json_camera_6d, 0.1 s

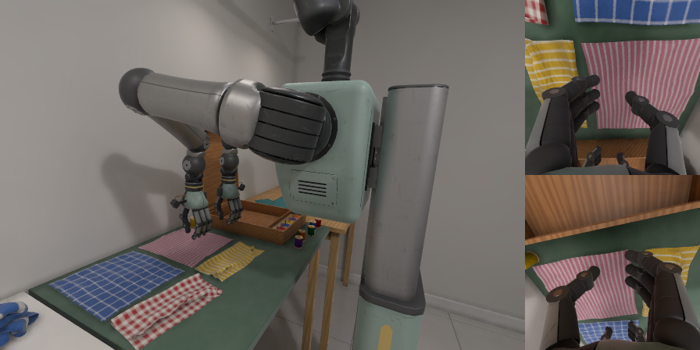R -146 174 1040, -7 98 17, 83 15 -53, 38, tips 0 -28 145, 23 27 147, 0 27 147, -23 27 147. L -240 194 888, -5 98 16, -84 -13 53, 37, tips 0 29 145, 23 -27 146, 0 -26 147, -23 -27 146. Base. Camera 437, 5 -99 -16
{"right": {"position": [-0.146, 0.174, 1.040], "rotation": [0.547, -0.105, 0.830, 0.834, 0.147, -0.532], "gripper": 0.038, "thumb": [0.000, -0.028, 0.145], "index": [0.023, 0.027, 0.147], "middle": [0.000, 0.027, 0.147], "ring": [-0.023, 0.027, 0.147]}, "left": {"position": [-0.240, 0.194, 0.888], "rotation": [-0.547, 0.109, -0.830, -0.835, -0.134, 0.533], "gripper": 0.037, "thumb": [0.000, 0.029, 0.145], "index": [0.023, -0.027, 0.146], "middle": [0.000, -0.026, 0.147], "ring": [-0.023, -0.027, 0.146]}, "base": [0.000, 0.000, 0.000]}

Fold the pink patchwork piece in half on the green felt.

{"right": {"position": [-0.149, 0.182, 1.031], "rotation": [0.533, -0.107, 0.840, 0.844, 0.144, -0.517], "gripper": 0.038, "thumb": [0.000, -0.028, 0.145], "index": [0.023, 0.026, 0.147], "middle": [0.000, 0.027, 0.147], "ring": [-0.023, 0.027, 0.147]}, "left": {"position": [-0.239, 0.203, 0.877], "rotation": [-0.525, 0.112, -0.844, -0.850, -0.130, 0.511], "gripper": 0.038, "thumb": [0.000, 0.028, 0.145], "index": [0.023, -0.027, 0.146], "middle": [0.000, -0.027, 0.146], "ring": [-0.023, -0.027, 0.146]}, "base": [0.000, 0.000, 0.000]}
